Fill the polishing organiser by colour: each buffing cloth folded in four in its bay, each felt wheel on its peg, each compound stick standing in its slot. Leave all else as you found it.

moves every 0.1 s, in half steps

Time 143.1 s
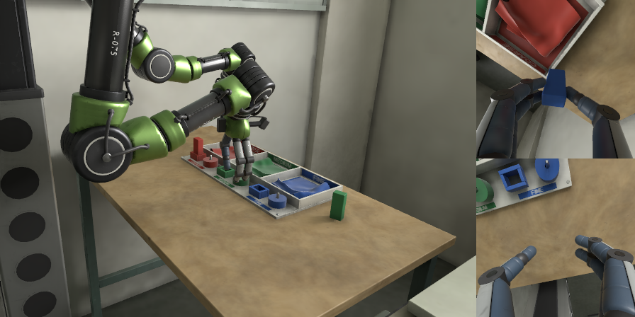C521 R501590478500600500545500411060t500461645i512538647m488538646e440556415 L497594614516599505407513533026t500521645i512477646m488477647e437540552

L514502376513440443500
L513500380506434439500
L515500388493426442500
L517500397481422447500
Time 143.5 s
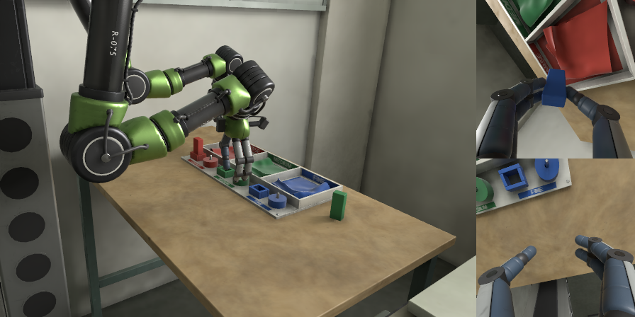C521 R501590478500600500545500411060t500461645i512538647m488538646e440556415 L500594594543588522410544499026t500521645i512477646m488477647e422552535

L517502408469418456500
L516502412460416462500t500486496i500512496
L515500414452416472500
L515498414448418481500
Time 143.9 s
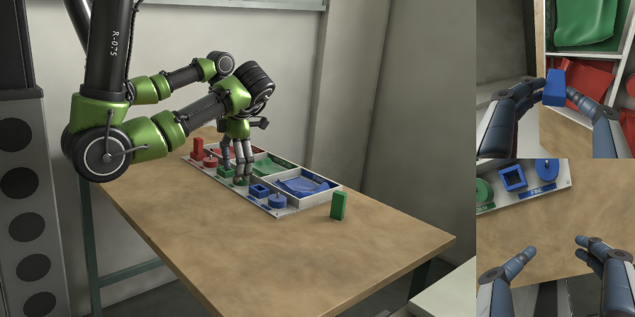C521 R501590478500600500545500411060t500461645i512538647m488538646e440556415 L504594579550582528435557450026t500521645i512478646m488477647e414555529

L517498416443418493500
L519498413437420504500
L522498409434424518500
L524498402435428530500
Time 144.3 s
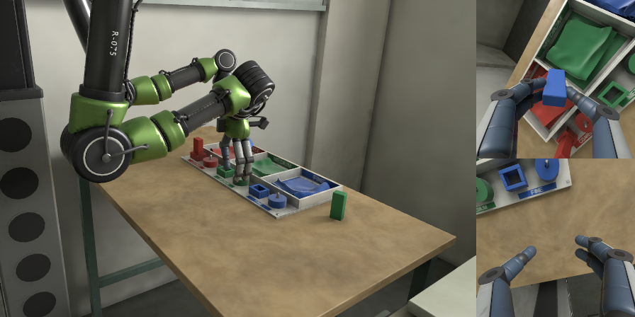C521 R501590478500600500545500411060t500461645i512538647m488538646e440556415 L506594566541589522465538414026t500521645i512478646m488477647e416555529

L528498393438434543500
L532498382445438556500
L534496373455440562500
L534496365469440561500
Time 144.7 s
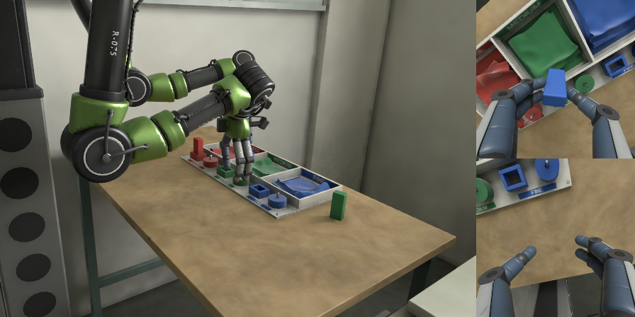C521 R501590478500600500545500411060t500461645i512538647m488538646e440556415 L511594545506600498502498400026t500521645i512478646m488477647e428550531

L532498363483430549500
L528498366494420534500
L522496386501424522500
L516492410503438514500
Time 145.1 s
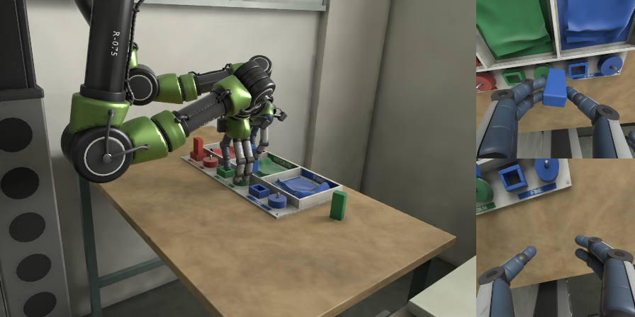C521 R501590478500600500545500411060t500461645i512538647m488538646e440556415 L516594522484598489544497410026t500521645i512478646m488477647e433549525

L510494444503460505500
L504498474502480501500
L503502493
L500502500
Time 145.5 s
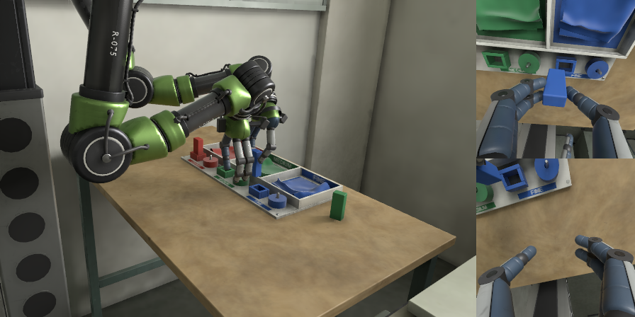C521 R501590478500600500545500411060t500461645i512538647m488538646e440556415 L517594515483598488559500419026t500521645i512478646m488477647e432550523

hold
hold
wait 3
L498500500
L497500503
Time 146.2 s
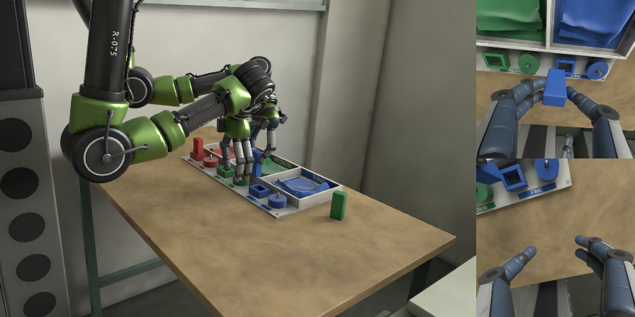C521 R501590478500600500545500411060t500461645i512538647m488538646e440556415 L517594515483598488559500419026t500521645i512478646m488477647e432550523

hold
hold
hold
L510500483500498502500
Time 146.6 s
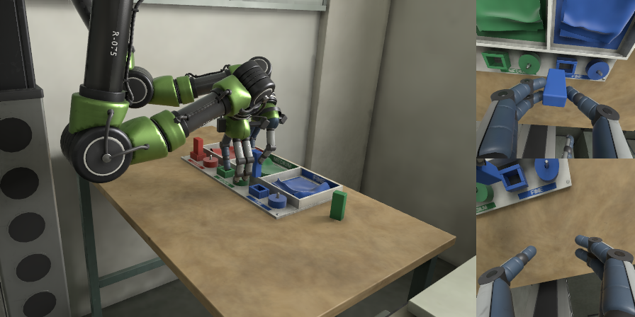C521 R501590478500600500545500411060t500461645i512538647m488538646e440556415 L517594516483598488559500419026t500521645i512478646m488477647e431550523

L519504469503496503500
L521516466
L513528478
L504536491
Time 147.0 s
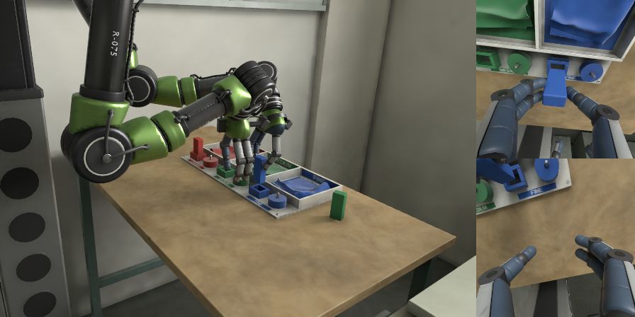C521 R501590478500600500545500411060t500461645i512538647m488538646e440556415 L520598511481598489561502420026t500521645i512478646m488477647e434549521

L500534498
L498532499500500500500
L498530499
L498530500
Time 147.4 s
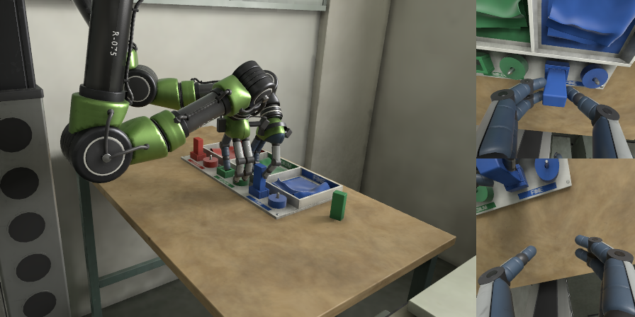C521 R501590478500600500545500411060t500461645i512538647m488538646e440556415 L520603511481597489561502420026t500521645i512478646m488477647e434549521

L498530500
L498522500
hold
hold
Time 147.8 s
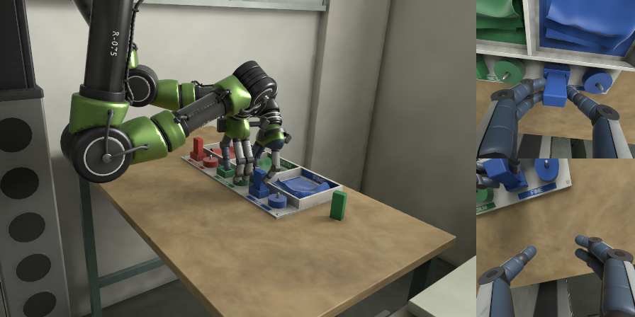C521 R501590478500600500545500411060t500461645i512538647m488538646e440556415 L521607511481598489561502420026t500521645i512478646m488477647e435549521

hold
Lt500493498i500506498m500507498
Lt500499500i500501500m500501500
Lt500501500i500498500m500498500
Lt500503500i500497500m500497500
Lt500504500i500496500m500496500
Lt500509500i500492500m500493500
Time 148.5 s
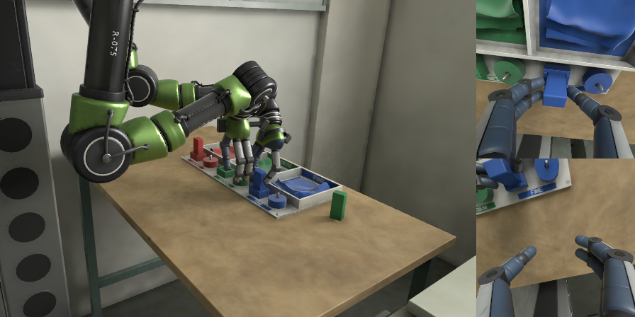C521 R501590478500600500545500411060t500461645i512538647m488538646e440556415 L521607511481598489561502420034t500525646i512474646m488474647e434549521

Lt500510500m500493500
hold
Li500497500
Lt500501500
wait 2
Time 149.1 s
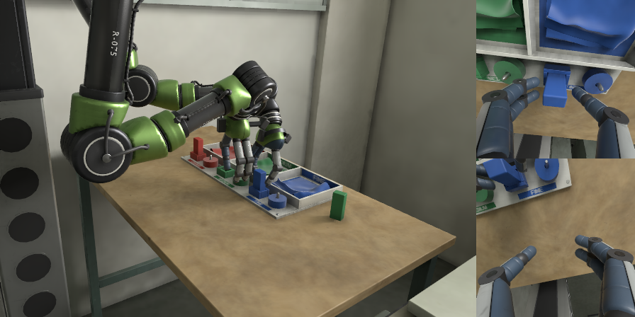C521 R501590478500600500545500411060t500461645i512538647m488538646e440556415 L521607511481598489561502420049t500534646i512467646m488467647e434549521

L498496500
hold
L498482500
L498462499
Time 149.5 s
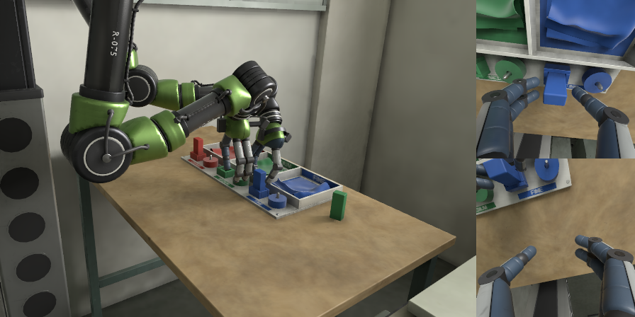C521 R501590478500600500545500411060t500461645i512538647m488538646e440556415 L521606511481598489561502420049t500534646i512467646m488467647e434549521

L506434499502498500500
L518410496503494497500
L550416492508486492500
L589448487511476487500
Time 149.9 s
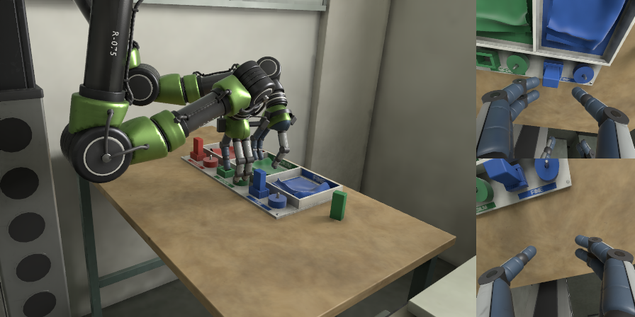C521 R501590478500600500545500411060t500461645i512538647m488538646e440556415 L526593510485598491565503424049t500534646i512467646m488467647e436548521

L620486484515468484500
L634506483516464480500
L623512483516466480500
L598510487512472483500
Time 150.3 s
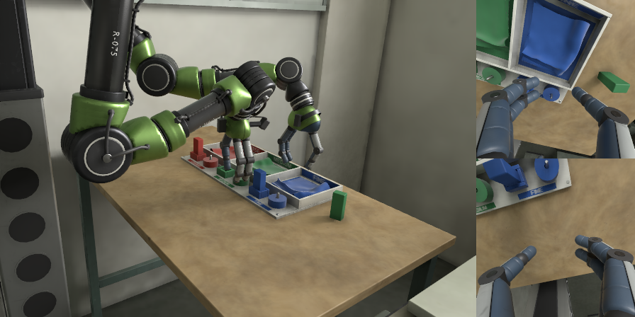C521 R501590478500600500545500411060t500461645i512538647m488538646e440556415 L548593507495600497579502438050t500534646i512467646m488467647e448540518

L566506491509482486500
hold
L510502498
hold
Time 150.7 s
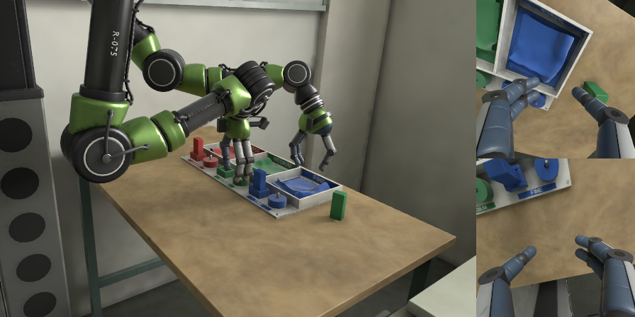C521 R501590478500600500545500411060t500461645i512538647m488538646e440556415 L554594506500600500582500443050t500534646i512467646m488467647e453537516

hold
hold
L498498500 B500499500
B500492500
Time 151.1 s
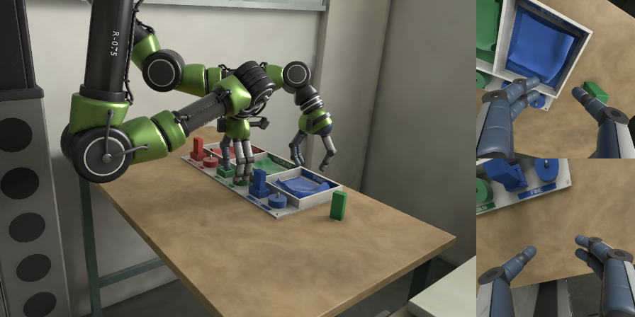C521 R501590478500600500545500411060t500461645i512538647m488538646e440556415 L554594506500600500582500443050t500534646i512467646m488467647e453537516

B500478500
B500464500
B499454500
B499451500
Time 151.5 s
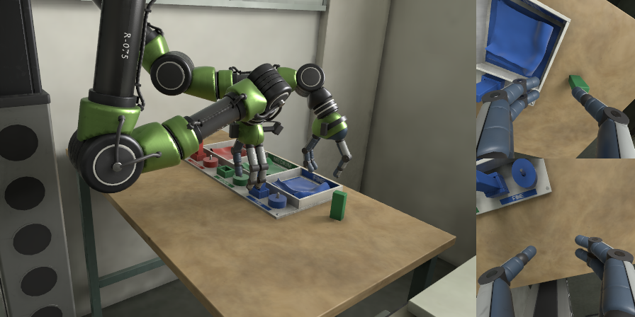C521 R511590465500600500545500411060t500461645i512538647m488538646e448556404 L563594494500600500582499443050t500534646i512467646m488467647e461537505

B500454500
B500464500
B500478500
hold
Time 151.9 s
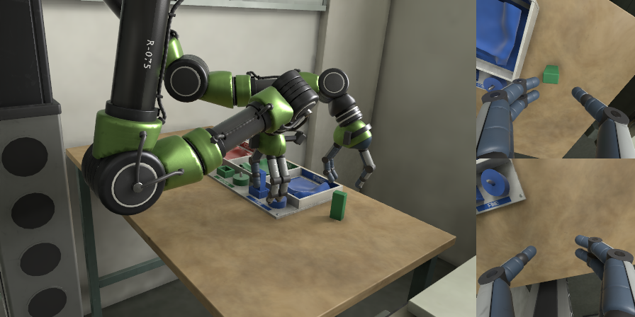C521 R519590453500600500545501411060t500461645i512538647m488538646e457556391 L572594482500600500582500443050t500534646i512467646m488467647e470537493

hold
hold
hold
hold
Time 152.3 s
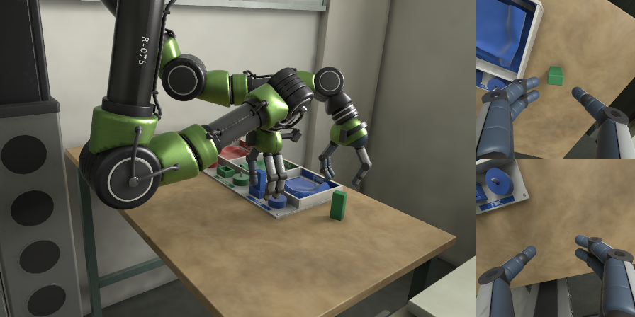C521 R518590455500600500545500411060t500461645i512538647m488538646e457556392 L571594484500600500582499443050t500534646i512467646m488467647e470537493

hold
hold
hold
hold
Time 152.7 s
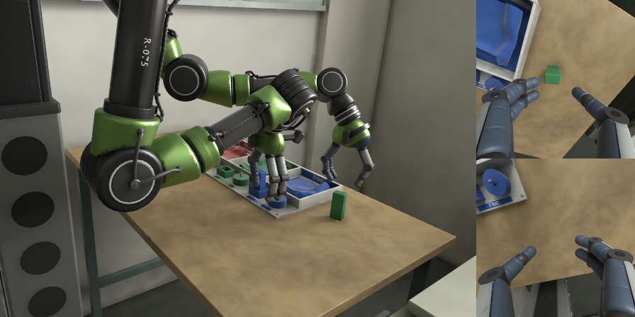C521 R519590454500600500545500411060t500461645i512538647m488538646e457556391 L571594483500600500582500443050t500534646i512467646m488467647e470537493

hold
hold
hold
L497516503
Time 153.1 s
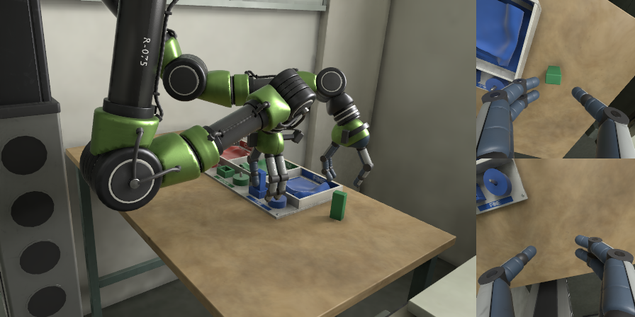C521 R518590454500600500545500411060t500461645i512538647m488538646e457556391 L571594483500600500582500443050t500534646i512467646m488467647e470537493

L494534508
L490556511
L492566508500498500500
L495564503
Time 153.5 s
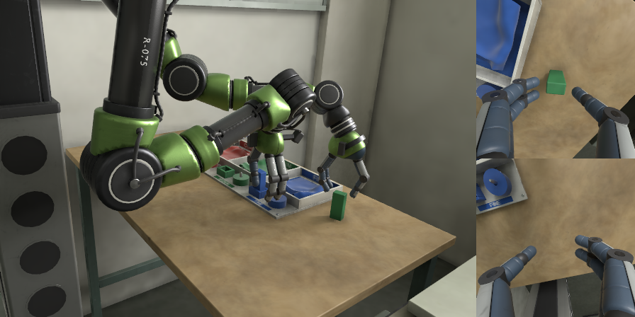C521 R518590454500600500545500411060t500461645i512538647m488538646e457556391 L570604484500600500582500443050t500534646i512467646m488467647e470537493

L496550501
L498530500
hold
L498502500
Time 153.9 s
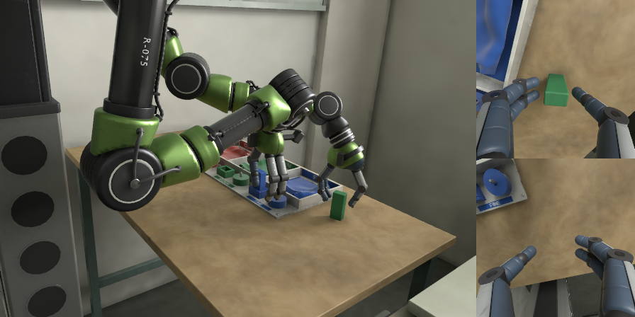C521 R518590454500600500545500411060t500461645i512538647m488538646e457556391 L571609484500600500583500444050t500534646i512467646m488467647e471536493

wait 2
Lt500495500i500505500m500505500
hold
Lt500495500i500505500m500506500
Lt500495500i500505500m500506500
